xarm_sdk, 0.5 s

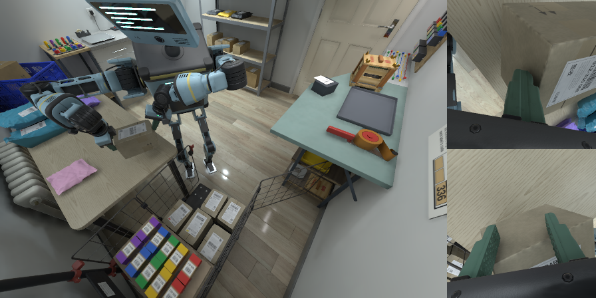R 329 -387 937, -32 -10 -94, -94 -11 33, 54. L 291 -190 942, -14 -48 -86, -1 -87 49, 0. Base. Camera 980 -44 1490, -60 20 -77, 33 94 -2
right.set_servo_cartesian([328.7, -387.4, 937.3, 160.7, -3.1, -82.1])
right.set_gripper_position(418)
left.set_servo_cartesian([290.8, -189.6, 941.9, 150.5, 6.8, -4.3])
left.set_gripper_position(0)
base.move(0.0, 0.0, 0.0)

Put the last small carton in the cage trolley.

right.set_servo_cartesian([326.8, -383.5, 937.7, 160.5, -2.8, -81.6])
right.set_gripper_position(415)
left.set_servo_cartesian([292.4, -194.5, 945.2, 149.2, 6.3, -4.3])
left.set_gripper_position(2)
base.move(4.5, 2.3, 3.6)
